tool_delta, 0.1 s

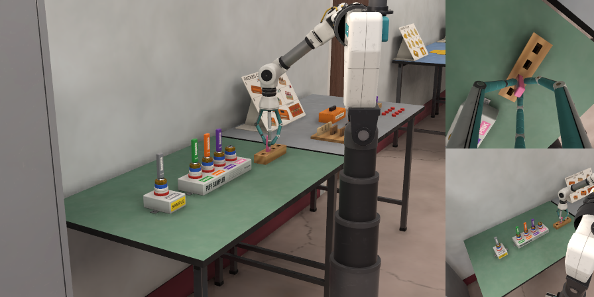R 181 721 2468, 0 100 0, 85 0 -52, 18, tips 0 -13 199, 15 9 199, -14 9 200. Base. Camera 795, 0 29 96, 100 2 0

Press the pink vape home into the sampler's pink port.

R500500490500500500485t500506498i495496498m506495498 B500500500
